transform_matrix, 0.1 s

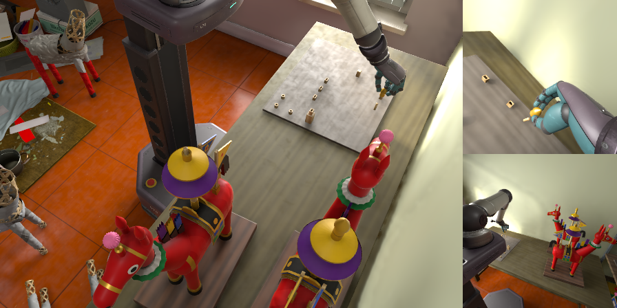R 561 397 779, 1 0 -100, 93 35 1, 16, tips 15 30 124, 24 61 126, 7 61 126, -10 41 62, -21 39 57. Base. Camera 734 -622 1672, -37 45 -81, 77 63 0
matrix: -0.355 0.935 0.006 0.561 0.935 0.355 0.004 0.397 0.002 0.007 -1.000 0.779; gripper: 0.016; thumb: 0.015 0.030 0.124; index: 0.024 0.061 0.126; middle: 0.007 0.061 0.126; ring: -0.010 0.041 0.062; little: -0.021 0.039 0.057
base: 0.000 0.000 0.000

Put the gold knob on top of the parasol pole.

matrix: -0.300 0.954 0.004 0.555 0.954 0.300 0.003 0.353 0.002 0.005 -1.000 0.834; gripper: 0.001; thumb: 0.015 0.034 0.123; index: 0.023 0.059 0.125; middle: 0.006 0.059 0.125; ring: -0.010 0.041 0.063
